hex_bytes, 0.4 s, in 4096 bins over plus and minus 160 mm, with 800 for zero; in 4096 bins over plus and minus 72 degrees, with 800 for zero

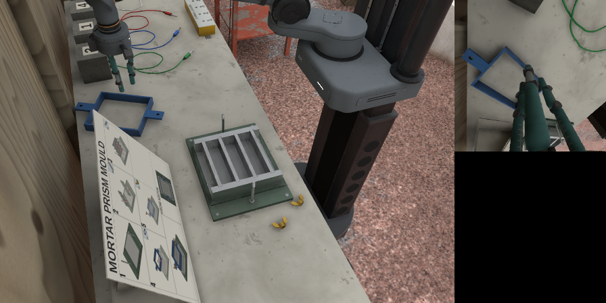R -326 814 975, 1 100 0, 14 0 99, 39. Base. Camera 894, 1 77 64, 100 -1 0

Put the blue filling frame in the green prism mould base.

8047EE96E80C806802B28800800800
